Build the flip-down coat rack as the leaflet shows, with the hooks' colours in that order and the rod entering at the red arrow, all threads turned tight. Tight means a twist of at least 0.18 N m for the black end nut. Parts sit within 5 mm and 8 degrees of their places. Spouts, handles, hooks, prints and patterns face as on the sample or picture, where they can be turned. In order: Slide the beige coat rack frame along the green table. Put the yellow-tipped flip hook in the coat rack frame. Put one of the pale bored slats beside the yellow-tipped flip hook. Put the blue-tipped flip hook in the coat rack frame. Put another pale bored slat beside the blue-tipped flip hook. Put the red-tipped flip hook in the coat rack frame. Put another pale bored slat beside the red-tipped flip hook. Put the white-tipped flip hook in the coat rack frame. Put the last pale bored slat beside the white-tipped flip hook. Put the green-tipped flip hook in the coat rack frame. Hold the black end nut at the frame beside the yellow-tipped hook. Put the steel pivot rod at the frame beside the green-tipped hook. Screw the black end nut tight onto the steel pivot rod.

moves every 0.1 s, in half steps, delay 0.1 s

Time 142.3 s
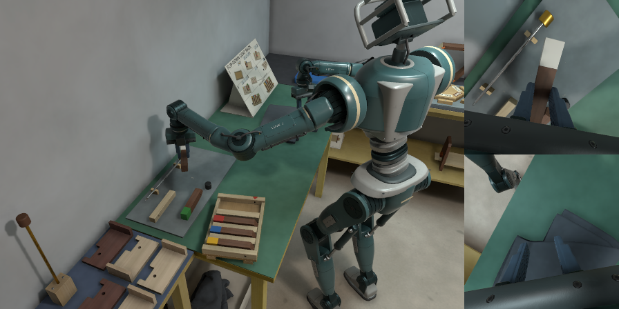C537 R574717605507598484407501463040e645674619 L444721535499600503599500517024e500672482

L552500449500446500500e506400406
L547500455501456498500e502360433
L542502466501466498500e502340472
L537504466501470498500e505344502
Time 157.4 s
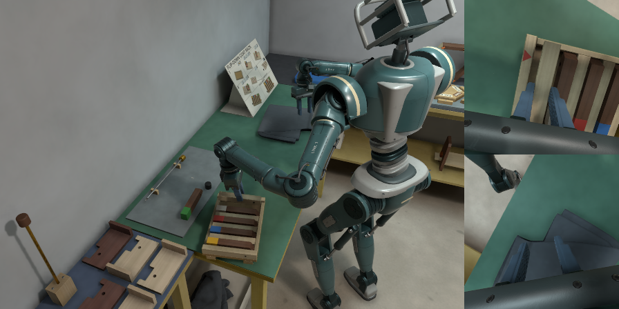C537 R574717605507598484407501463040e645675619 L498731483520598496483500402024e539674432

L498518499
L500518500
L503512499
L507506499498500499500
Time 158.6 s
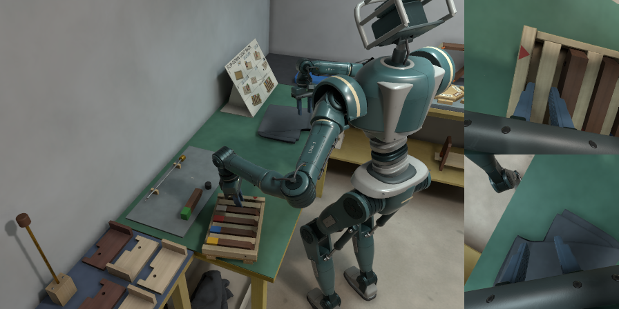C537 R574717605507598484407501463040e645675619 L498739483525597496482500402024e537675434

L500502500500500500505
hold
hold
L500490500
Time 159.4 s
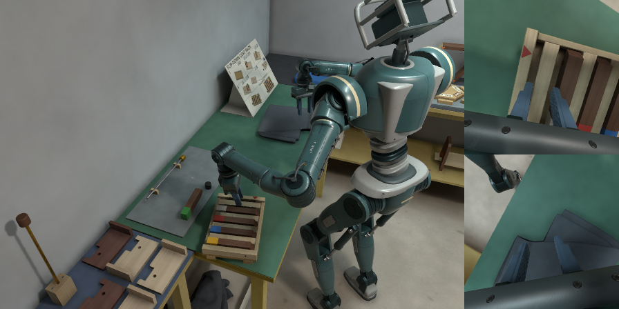C537 R574717605507598484407501464040e645675619 L496734484524597496487499401029e537674434

L438482525498444508500
L430496528498436510500
L428498528498432510500
L426498528498432510500
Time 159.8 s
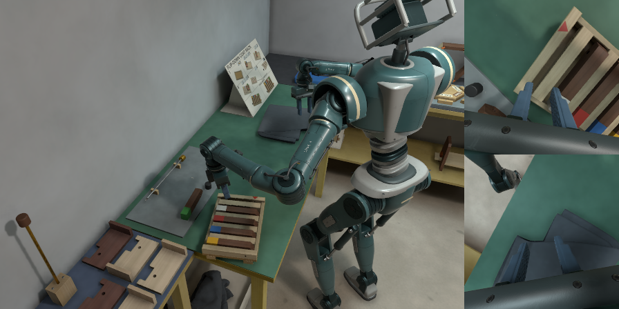C537 R574717605507598484407501463040e645675619 L483730489518598504529498404029e531675438

L427498526496432509500e465506533
L427498526495432511500
L427498526493434510500
L433498522492438507500
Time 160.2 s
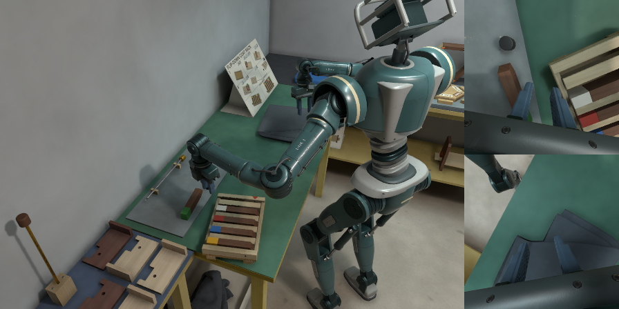C537 R574717605507599484407501463040e645675619 L467730495508599507573499431029e523676445

L441498519495444506500
L453498516496456505500
L466498511497470503500
L482498505498482504500
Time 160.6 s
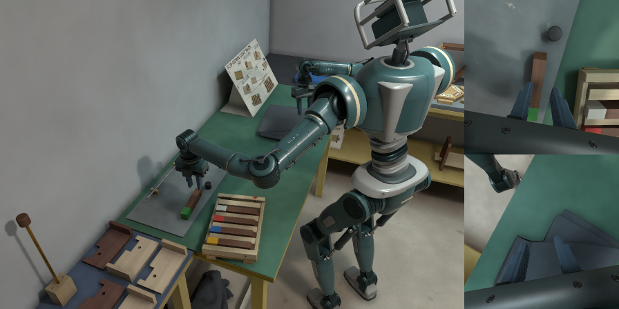C537 R574717605507599484407501464040e645675619 L455730498502600504593499463029e514672451

L493500501
hold
hold
hold
L500508496500500500512
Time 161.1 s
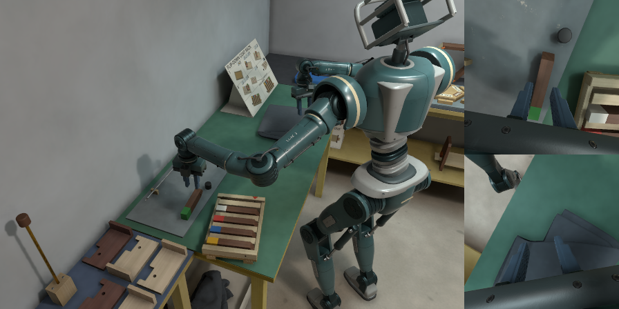C537 R574717605507598484407501464040e645675619 L453730499501600503595500468029e513671453

L497518488
L494530480
L492538474
L493540477
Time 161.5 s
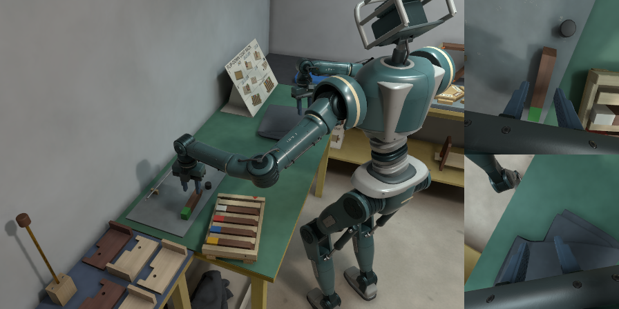C537 R574717605507598484407501464040e645675619 L452734496501600503595500468041e514672452

L494538484e505516504
L497528492
L499520497
L500510500
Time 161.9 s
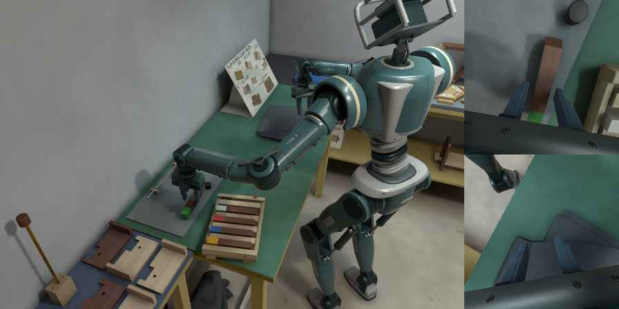C537 R574717605507598484407501463040e645675619 L452742493501600503595500468041e515675453

hold
hold
L500500500501500498460
hold
hold
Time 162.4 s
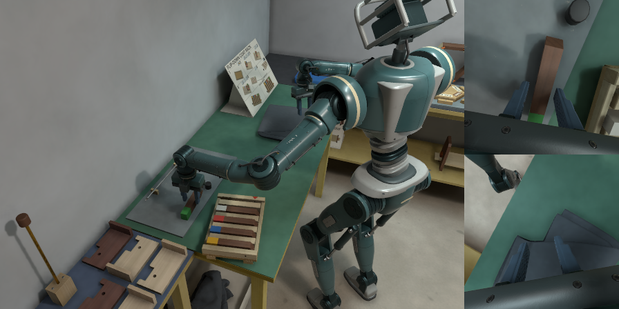C537 R574717605507598484407501464040e645675619 L452743493501600504595500468040e514675453

hold
hold
hold
L500498500
L500484500
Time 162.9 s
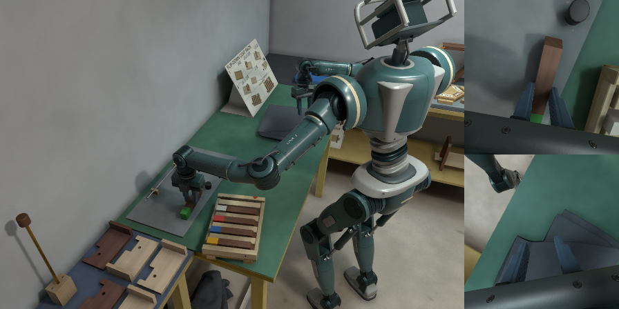C537 R574717605507598484407501464040e645675619 L452743493502600504595500468024e514675453

L500468500
L504446500499502502500
L511430501501508503500
L532436497506528507500
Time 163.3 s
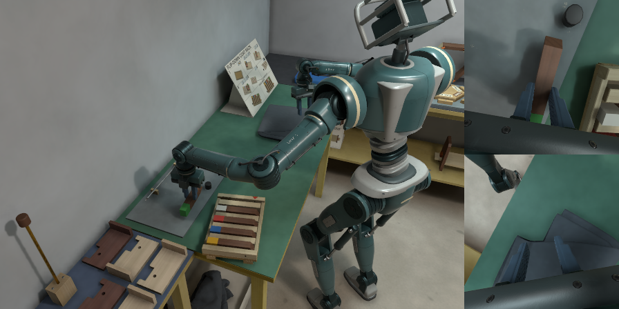C537 R574717605507598484407501464040e645675619 L452736493501600504594500467024e515673452

L554454492510546511500
L568476485511556514500
L575494486513562515500
L576504487515564516500
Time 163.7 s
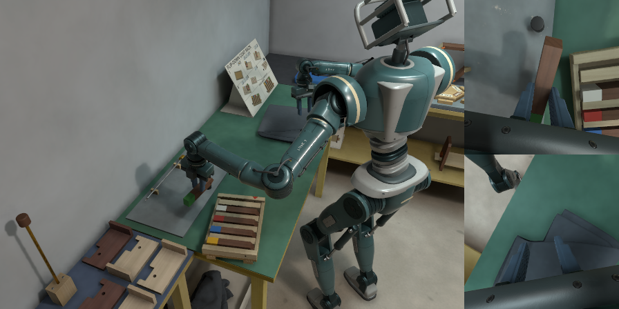C537 R574717605507598484407501464040e645675619 L462725491495599511580511441024e526677443

L577504489516562514500
L578502487517562510500e586534475
L580504488521564507500e584540490
L579504490522564506500e577528491
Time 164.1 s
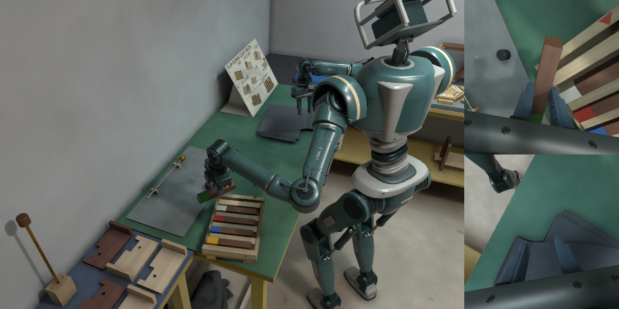C537 R574717605507598484407501464040e645675619 L479725489493596526543526414024e545684435

L579502490520562505500
L573502489519556502500
L561502491515546500500
L543502493511534501500
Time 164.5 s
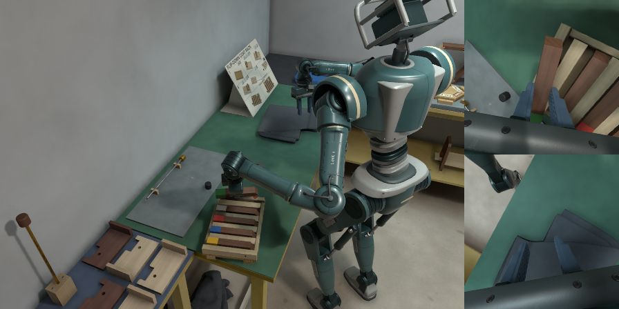C537 R574717605507598484407501463040e645675619 L496726487504591542501542409024e560687432

L528500495508522502500
L514500498504510502500
hold
hold
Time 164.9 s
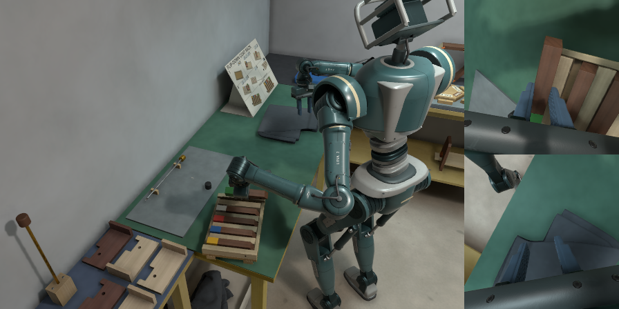C537 R574717605507598484407501463040e645675619 L503726486511588546485547413024e564687431

L480510506500502500500
L466518513
L473520510500502500500
L490516502
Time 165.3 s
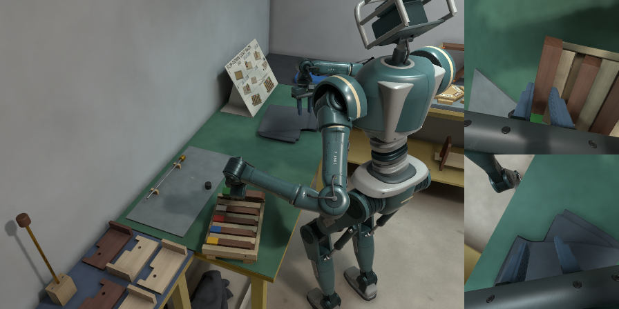C537 R574717605507598484407501464040e645675619 L499728487512588546484547413024e560687432

L500514500
L500514500
L498510495496500500500
L499504488493500501500
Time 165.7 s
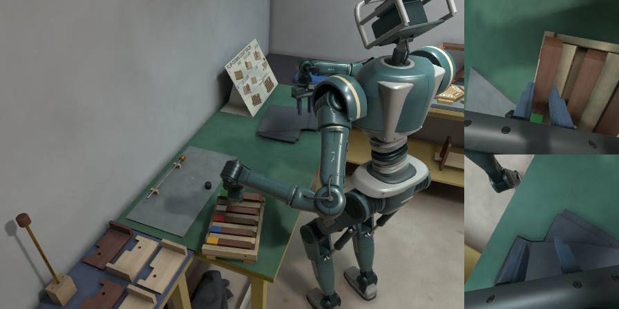C537 R574717605507598484407501464040e645675619 L498732487512588545483547413024e560688433

L498502486490500502500
L497504488488500501500
L498504495483500503500
L501504503478500505500
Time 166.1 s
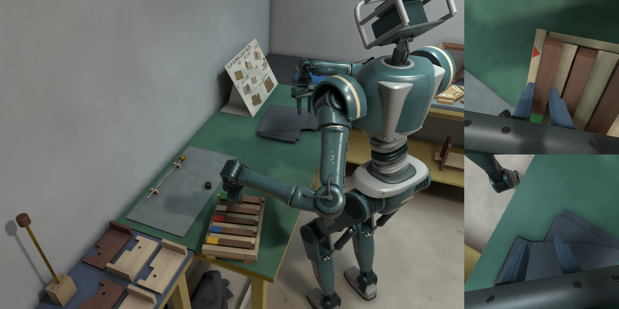C537 R574717605507598484407501464040e645675619 L497733485511591539483541410024e559686432

L500506504473500505500
L499506506473500505500
L500504504473500505500
L500504504475500506500
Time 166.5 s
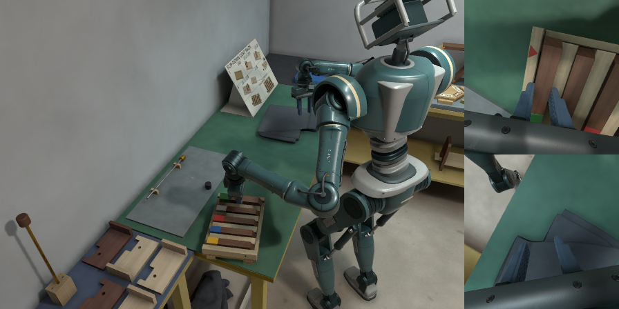C537 R574717605507598484407501464040e645675619 L497734486508597521482522404024e554683431

L499506506479500503500e473496505
L498510504483500503500
L498510504488500503500
L498510504488500503500
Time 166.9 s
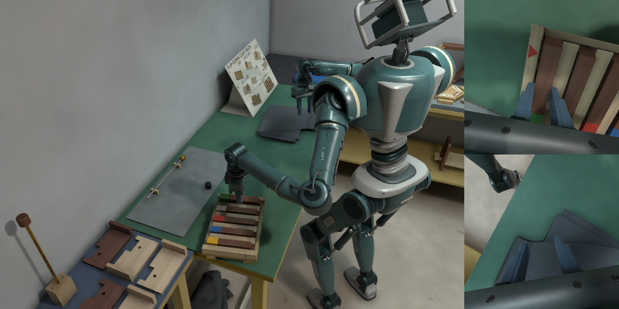C537 R574717605507598484407501463040e645675619 L497735486504600505481506402024e548682432

L498508504
L499508502
hold
hold
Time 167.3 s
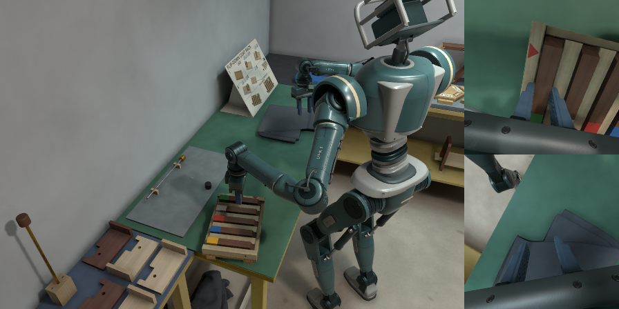C537 R574717605507598484407501463040e645675619 L497737487503600499481500402024e546681433

L502502501500500500500
hold
L502504501500500500517
hold
L500502500
hold
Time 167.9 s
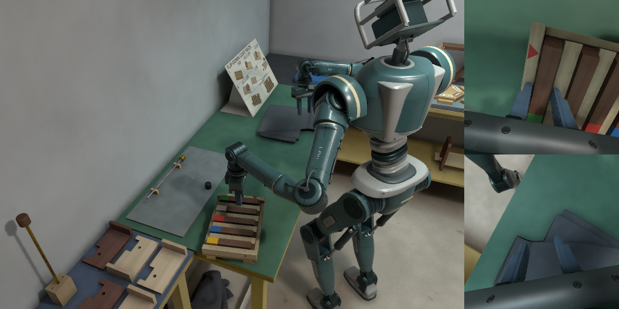C537 R574717605507598484407501463040e645675619 L497738487504600499481500402035e546681433

L500498500
L500486500
L496472505500496500500
L478472523500482500500
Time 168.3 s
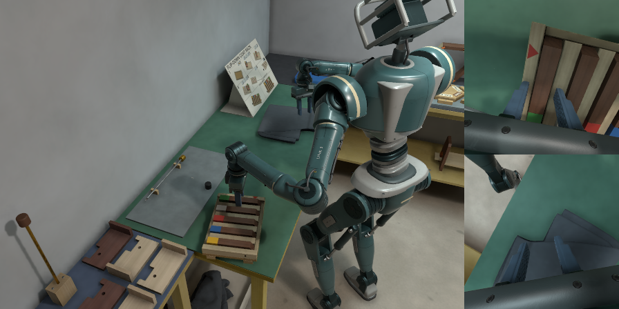C537 R574717605507598484407501464040e645675619 L497736487503600499481500402041e546681433

L456480544499466502500
L437492561499450502500
L427502572501440503500e422514561
L423506577501438503500e423510568
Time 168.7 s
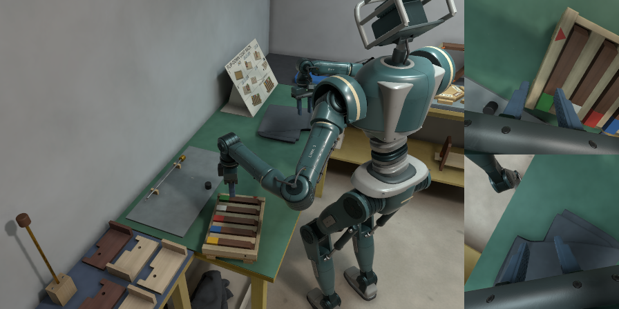C537 R574717605507599484407501464040e645675619 L488732495503600500505499400041e535682439

L424506575501438503500e426502570
L430506567501444503500e437494566
L441506557501452503500e451496559
L457502542499466502500
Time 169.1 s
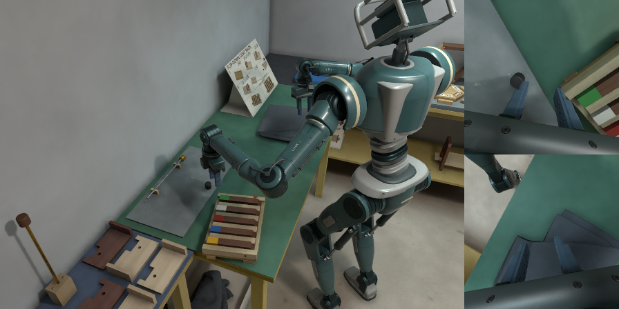C537 R574717605507599484407501464040e645675619 L472734511502600500548499412041e519682453

L472502527499478502500
L488502512501488503500
L498502504
hold
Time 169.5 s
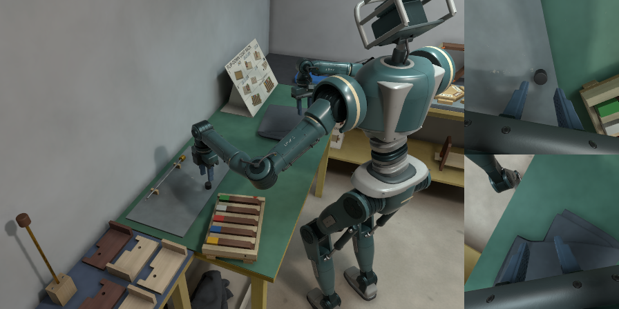C537 R574717605507598484407501463040e645675619 L465734518500600500564499423041e513681460

hold
L501512503
L500526504
L500536504
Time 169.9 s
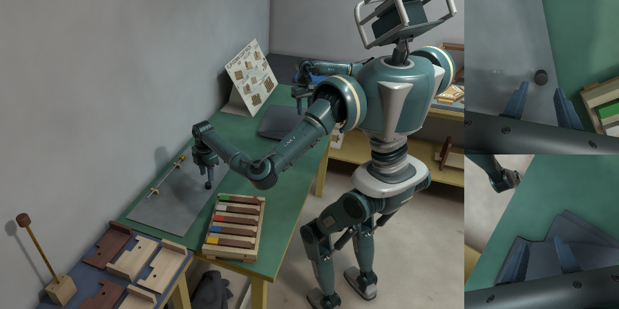C537 R574717605507598484407501463040e645675619 L466735518500600500564500423041e514682460

L501542503
L501538503
L501530503e507518508
L500524500
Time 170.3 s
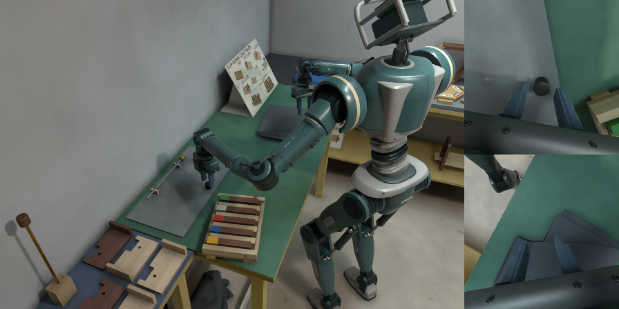C537 R574717605507598484407501463040e645675619 L466743519500600500563500423041e514684462

L501522498
L500512500
L500504500
hold
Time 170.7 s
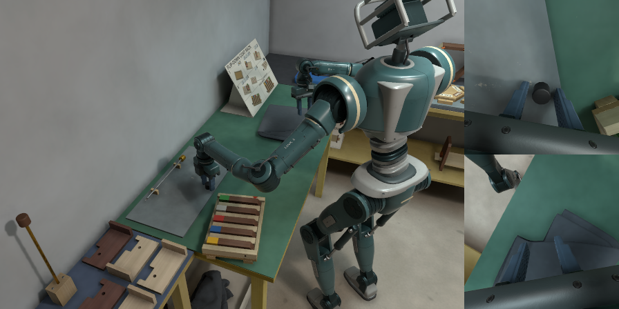C537 R574717605507598484407501463040e645675619 L466748519500600500563500423041e515687463

hold
L500500500500500500460
hold
hold
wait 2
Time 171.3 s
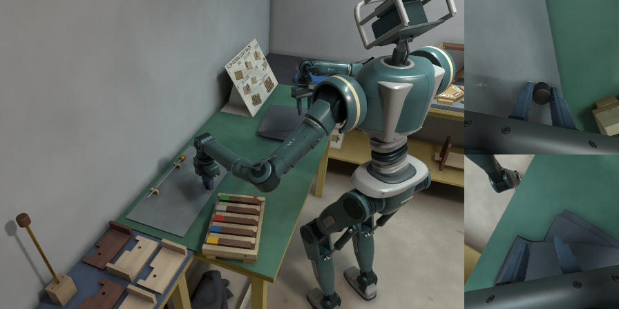C537 R574717605507598484407501464040e645675619 L466748519500600500563500423026e515687463

hold
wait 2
L500492500
L500480500
L500460500
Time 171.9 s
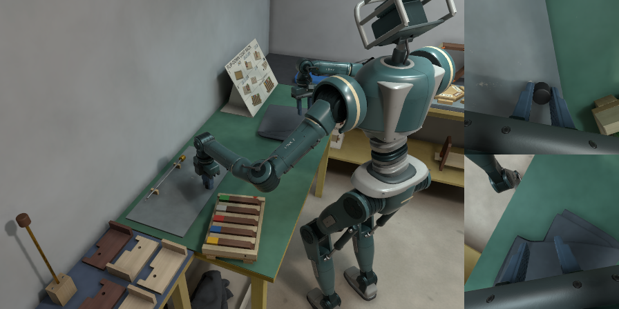C537 R574717605507598484407501463040e645675619 L466747519500600500563500423025e515686462

L501442503
L509428515505502494500
L520424538513502482500e484490515
L531432562521500472500e483500532
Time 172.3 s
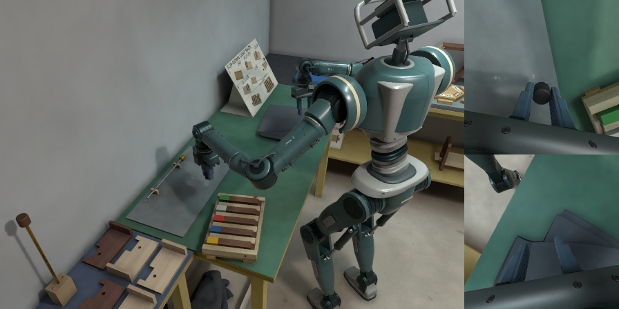C537 R574717605507598484407501463040e645675619 L467734521503600503563500422025e513682461

L542452585530500463500e481498537
L549466595534500459500e482504544
L547470599535500457500e483506547
L549470599535500457500
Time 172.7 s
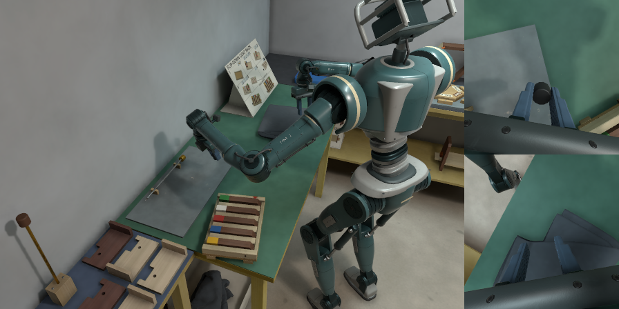C537 R574717605507599484407501463040e645675619 L476723540530592524563500422025e509682469

L547468599535500457500
L548468597535500457500
L546468598535498457500
L545466595535498457500
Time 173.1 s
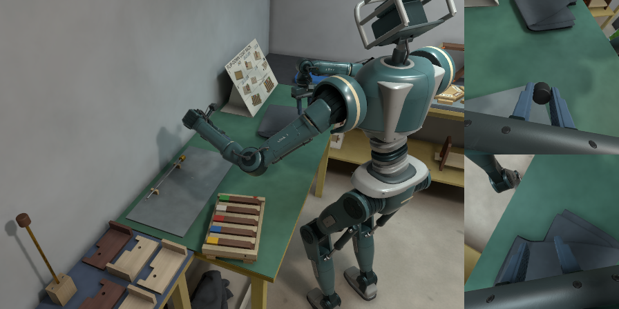C537 R574717605507599484407501463040e645675619 L486716561557569546563500422025e508687482

L545464595535500457500
L543464594535500457500
L541464593534500459500
L536466585533498462500
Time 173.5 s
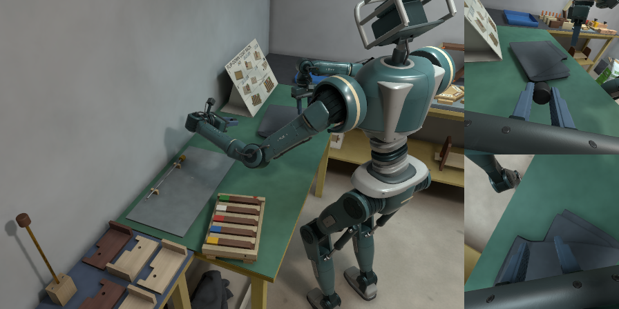C537 R574717605507599484407501463040e645675619 L496708582574533559563500422025e512694498

L531470571528498467500e528518568
L523478555521500474500
L517484539515500482500
L510490522509498491500
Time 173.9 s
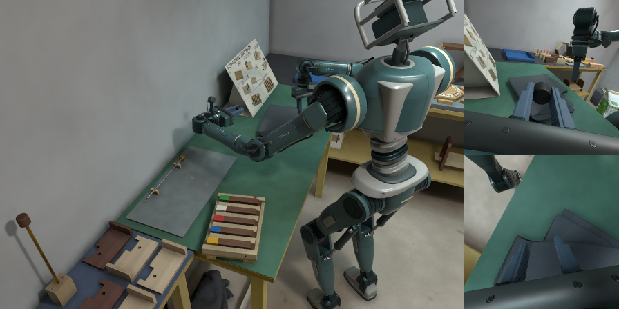C537 R574717605507599484407501463040e645675619 L502702597578504563563500422025e517698513

hold
L500500500501500498500
hold
hold
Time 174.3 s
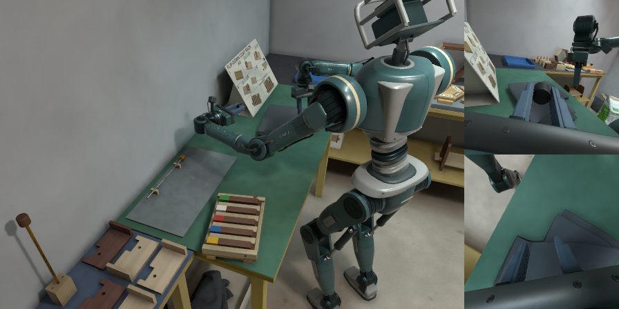C537 R574717605507598484407501463040e645675619 L503701599577499563563500423025e518698515

B500501502
B500503508
B500506518
B499509528
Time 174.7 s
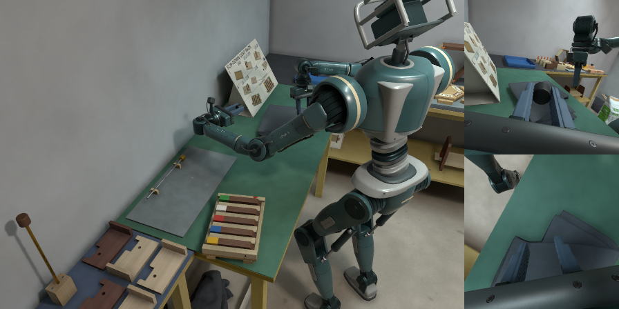C537 R572717604507598484407500462040e643675619 L501701596576500565565500424025e518698514

B499512536
B499515544
B499518552
B498520560
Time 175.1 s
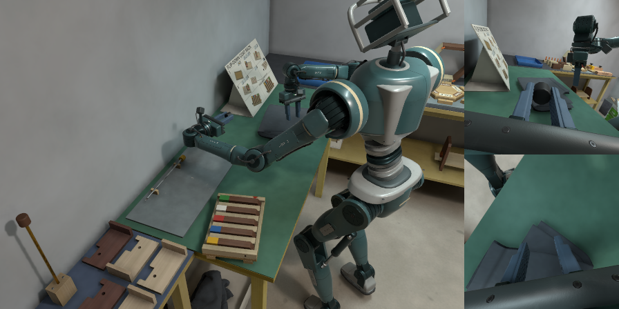C537 R557717593509598485413500451040e628675617 L488701578568500573573500432025e514698500

B498522566
B498524571
B497525575
B497526578
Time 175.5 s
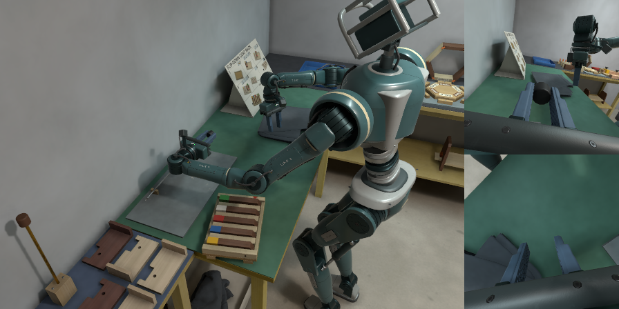C537 R534717571512598487424501435040e600675609 L469701542552500586586500448025e511698472

B497527579
B497527580
B497527581
B497527580
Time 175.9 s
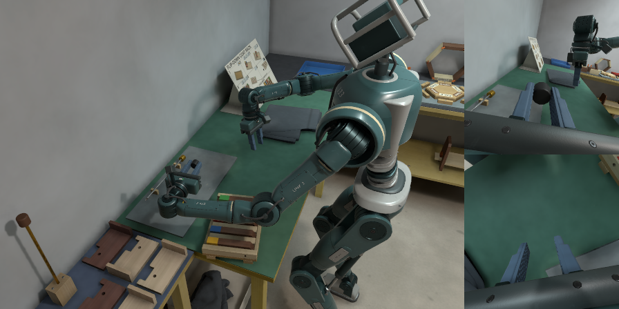C537 R513717539515598491442501418040e569675593 L458701495530500595595500470025e515698438

B497526577
B497524573
B498523568
B498521563
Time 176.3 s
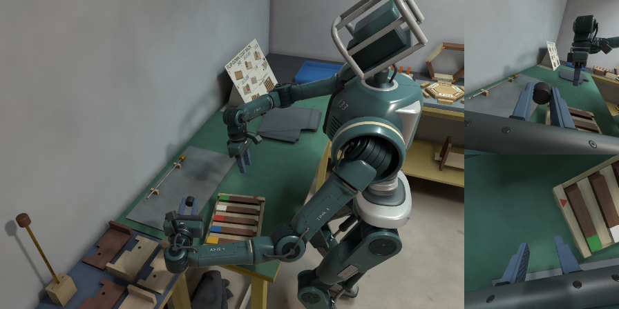C537 R502717506516598494463501407040e543675570 L458701450507500600600500493025e527698407

B499519556
B499516549
B499514541
L499500502 B499511533
